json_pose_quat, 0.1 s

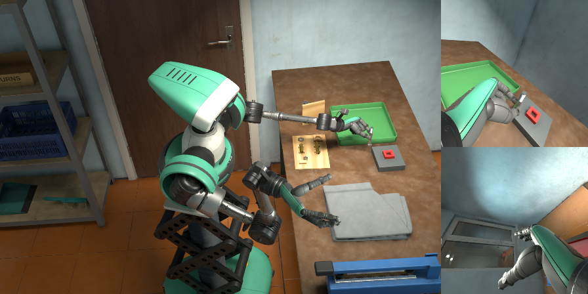R 514 -365 565, 96 23 17, 28 -88 -39, 96, tips 15 -12 123, 21 106 124, 4 106 125, -13 107 122, -28 104 102. L 608 430 112, 79 -20 -58, -24 -97 0, 0, tips 15 -39 124, 16 -60 125, 6 -45 63, -10 -43 56, -22 -42 51. Base. Camera 565 -1276 1574, -26 70 -67, 96 26 -10
{"right": {"position": [0.514, -0.365, 0.565], "rotation": [0.243, -0.641, 0.055, -0.726], "gripper": 0.096, "thumb": [0.015, -0.012, 0.123], "index": [0.021, 0.106, 0.124], "middle": [0.004, 0.106, 0.125], "ring": [-0.013, 0.107, 0.122], "little": [-0.028, 0.104, 0.102]}, "left": {"position": [0.608, 0.430, 0.112], "rotation": [0.056, 0.882, -0.109, 0.455], "gripper": 0.000, "thumb": [0.015, -0.039, 0.124], "index": [0.016, -0.060, 0.125], "middle": [0.006, -0.045, 0.063], "ring": [-0.010, -0.043, 0.056], "little": [-0.022, -0.042, 0.051]}, "base": [0.000, 0.000, 0.000]}

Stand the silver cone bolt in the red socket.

{"right": {"position": [0.515, -0.365, 0.565]}, "left": {"position": [0.638, 0.421, 0.111], "rotation": [0.054, 0.882, -0.105, 0.456], "thumb": [0.016, -0.048, 0.121], "index": [0.018, -0.050, 0.122], "middle": [0.006, -0.045, 0.062], "ring": [-0.011, -0.042, 0.056]}}
